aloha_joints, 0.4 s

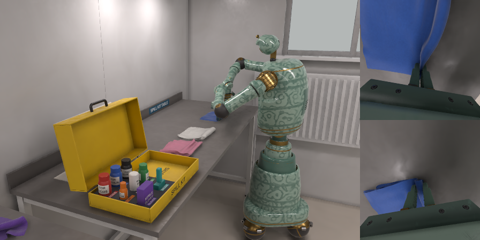R joints 108 18 -120 110 -108 72 -19, 403 -61 17, -4 1 -100, -100 4 4, 16. L joints 59 27 -65 115 108 -136 33, 414 98 15, 4 0 -100, -100 3 -4, 5. Torso joints 290. Base. Camera -260 2138 667, 41 -86 -30, -90 -43 -1
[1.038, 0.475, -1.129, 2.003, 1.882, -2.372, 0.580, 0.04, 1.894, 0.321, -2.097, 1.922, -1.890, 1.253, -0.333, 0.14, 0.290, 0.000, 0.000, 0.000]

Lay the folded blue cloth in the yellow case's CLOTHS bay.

[1.039, 0.475, -1.129, 2.002, 1.884, -2.373, 0.580, 0.01, 1.849, 0.312, -2.068, 1.770, -1.687, 1.338, -0.584, 0.14, 0.289, 0.000, 0.000, 0.000]
